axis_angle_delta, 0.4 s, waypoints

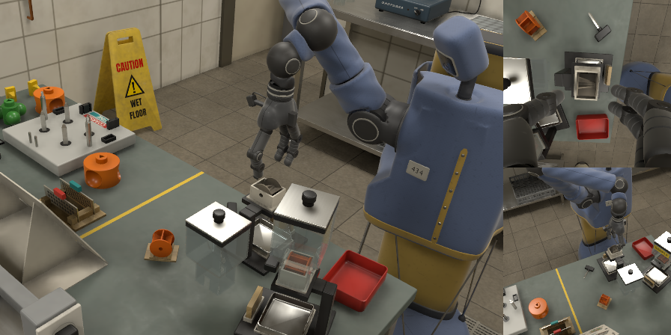R 590 -309 258, -1 -1 -100, -99 14 0, 73, tips 0 -49 176, 15 48 178, -15 47 178. Base. Camera 1635 218 975, -74 -41 -53, -53 85 8

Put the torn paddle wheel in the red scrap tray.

position: 0.1 0.0 -2.5; rotation: 0.63 -0.24 0.74 0.3; gripper: 6.3; thumb: 0.0 0.5 0.0; index: 0.0 -0.4 0.0; middle: 0.0 -0.4 0.0
base: 0.0 0.0 0.0
